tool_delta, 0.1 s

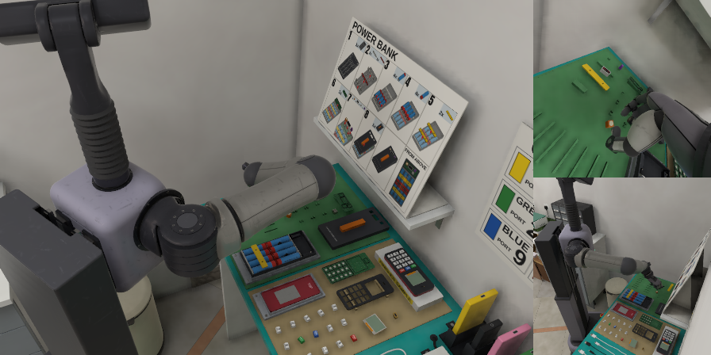R 52 1007 987, -5 99 9, 93 1 36, 13, tips 14 22 90, 14 57 91, 6 37 62, -8 34 56. Base. Camera 1052, 0 67 74, 100 0 0

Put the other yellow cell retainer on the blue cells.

R544544509499505501501t500501500i500500500m500500500r500500499 B500500500
